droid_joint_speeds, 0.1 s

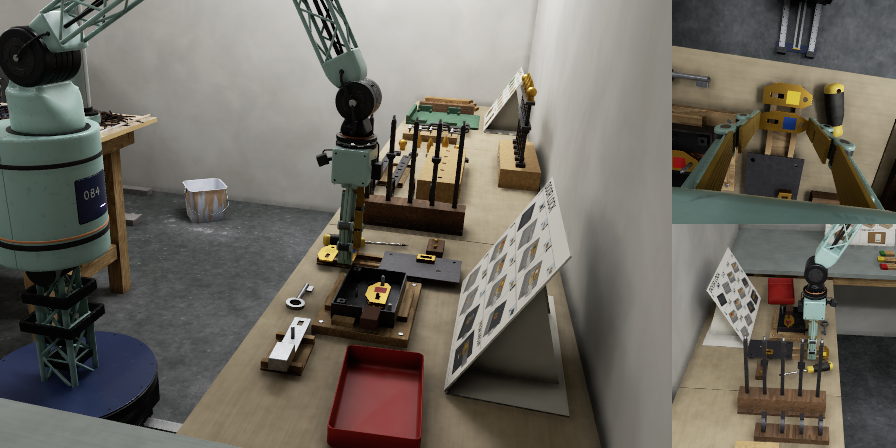R joints 3 53 99 0 28 -3, 830 -43 804, -1 0 -100, 0 100 0, 90. Torso joints 150. Base. Camera 1087 -1349 1362, -20 91 -35, 97 23 4

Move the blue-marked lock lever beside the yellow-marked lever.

[0.00, 0.02, 0.00, 0.00, -0.02, 0.00, 0.55, 0.000, 0.000, 0.000, 0.00]
